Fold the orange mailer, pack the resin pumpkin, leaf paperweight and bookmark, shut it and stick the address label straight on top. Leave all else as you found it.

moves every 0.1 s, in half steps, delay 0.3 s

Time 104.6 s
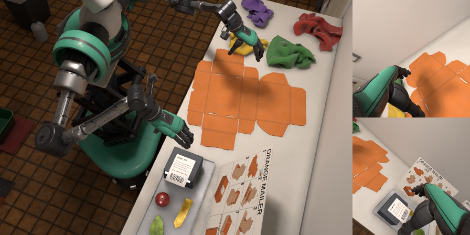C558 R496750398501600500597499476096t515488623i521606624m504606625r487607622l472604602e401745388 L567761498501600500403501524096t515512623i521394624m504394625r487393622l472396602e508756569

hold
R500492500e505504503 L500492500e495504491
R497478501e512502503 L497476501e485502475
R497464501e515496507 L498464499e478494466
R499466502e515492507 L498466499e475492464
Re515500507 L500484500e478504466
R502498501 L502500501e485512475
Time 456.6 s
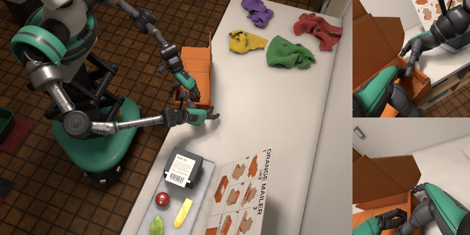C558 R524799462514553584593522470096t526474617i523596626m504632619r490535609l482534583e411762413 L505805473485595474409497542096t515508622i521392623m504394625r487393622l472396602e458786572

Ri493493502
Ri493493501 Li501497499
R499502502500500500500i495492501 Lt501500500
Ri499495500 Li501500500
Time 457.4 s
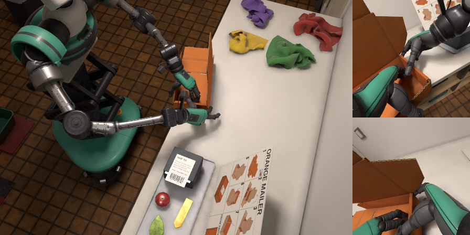C558 R524799462515553584593521470096t526474617i516591627m504632619r490532606l482534583e411762413 L505805473485595473409498542096t516508622i522391623m504394625r487393622l472396602e458786572

Ri501498500r501498497 Li500502501
Ri496495501 Li501502501
Ri492491502r500498497 Li501502500
Ri492493502r500499498 Li501502500
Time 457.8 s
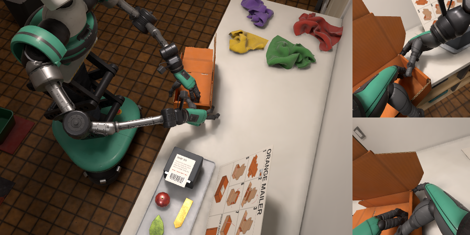C558 R524799462514553584593521470096t526474617i526598625m504632619r490532605l482534583e411762413 L505805473485595473409498542096t516508622i521392623m504394625r487393622l472396602e458786572

Ri492493502 Lt499500500i501501500
Ri495491502 Li501501500
Ri499489501 Li501501501
Ri505501500 Lt499499500
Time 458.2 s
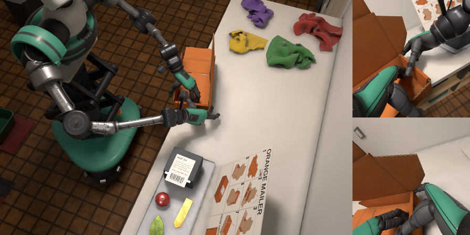C558 R524799462515553584593521470096t526474617i520594627m504632619r491530601l482534583e411762413 L505805473485595473409498542096t516508622i521395624m504394625r487393622l472396602e458786572

Ri508507499 Li501502501
Ri508507498
Ri509506498
Ri504504499r500500499 Li500501500
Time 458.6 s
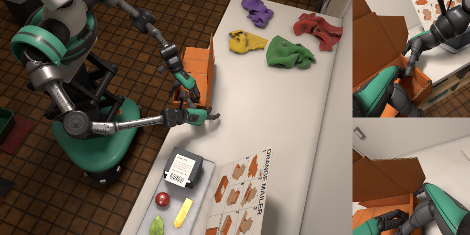C558 R524799462515553584593521470096t526474617i517590628m504632619r491530601l482534583e411762413 L505805473485595473409498542096t515509622i521397625m504394625r487393622l472396602e458786572

Ri498496501r500499498 Li500501500
Ri491488502r501499497 Li500501500
Ri492487502 Li500502500
Li500502501
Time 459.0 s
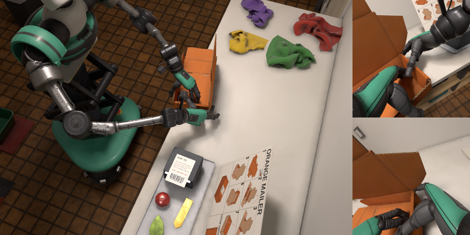C558 R524799462514553584593521470096t526474617i527600625m504632619r491529600l482534583e411762413 L505805473485595474409497542096t515508622i521398625m504394625r487393622l472396602e458786572

Li500503501
Li501503501
Ri500496500 Lt500500501i501501500
Li501500500
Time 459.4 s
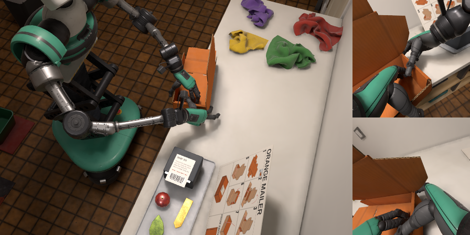C558 R524799462515553584593521470096t526474617i519591627m504632619r492529598l482534583e411762413 L505805473485595473409498542096t515508622i521400626m504394625r487393622l472396602e458786572

hold
Lt501498500i501500500
hold
hold
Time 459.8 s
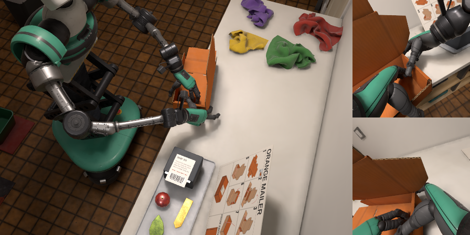C558 R524799462515553584593521470096t526474617i519590627m504632619r492529598l482534583e411762413 L505805473485595473409498542096t515510622i521402626m504394625r487393622l472396602e458786572

Li500501500
hold
Li501500500
Li501500500
Lt499499500
hold
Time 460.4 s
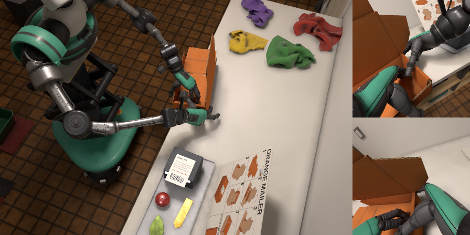C558 R524799462515553584593521470096t526474617i519590627m504632619r492529598l482534583e411762413 L505805473485595474409498542094t516508622i521403626m504394625r487393622l472396602e458786572

hold
Li500501500
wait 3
Li500501501
Li500502501
hold
hold
Li501500500
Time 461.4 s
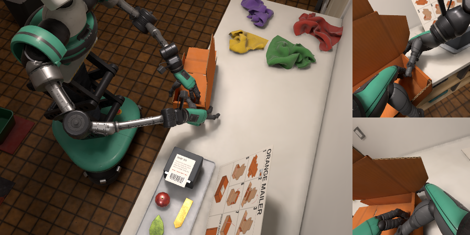C558 R524799462515553584593521470096t526474617i519590627m504632619r492529598l482534583e411762413 L505805473485595473409498542094t516508622i520404626m504394625r487393622l472396602e458786572

hold
Li501499500
Li501498499
hold
Li501498499
Li501498500
hold
